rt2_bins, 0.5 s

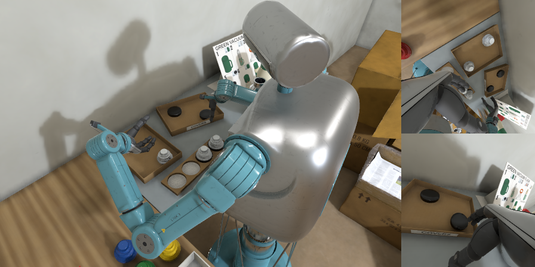R 418 -263 948, 12 15 -98, 53 -85 -6, 88, tips 16 -5 124, 21 98 126, 4 98 125. L 432 126 1136, 6 -100 0, -1 0 100, 86, tips 15 4 124, 21 -97 125, 4 -97 126. Base. Camera -115 601 1796, 41 -59 -70, -83 -56 -1

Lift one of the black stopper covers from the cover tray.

0 155 97 124 111 141 64 23 128 128 128 128 128 128 128 128 128 128 128 128 128 128 128 26 128 128 128 128 128 128 128 128 128 128 128 128
